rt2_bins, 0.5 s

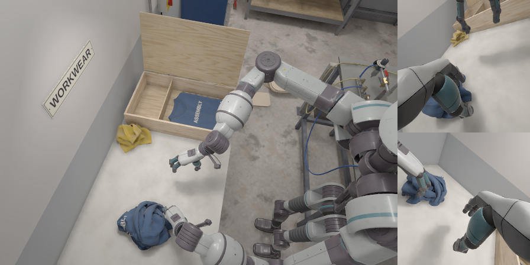R 716 -10 1019, 7 2 -100, 96 26 8, 89, tips 21 3 154, 30 113 155, 6 113 155. L 704 233 946, -1 1 -100, -75 66 1, 74, tips 22 -11 153, 30 -105 155, 6 -106 154. Base. Camera 626 497 2146, 5 -54 -84, -98 -19 6

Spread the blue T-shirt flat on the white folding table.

0 128 128 128 128 128 128 63 128 128 128 128 128 128 128 128 128 137 129 110 128 127 87 132 128 123 128 128 135 128 128 134 128 128 128 128
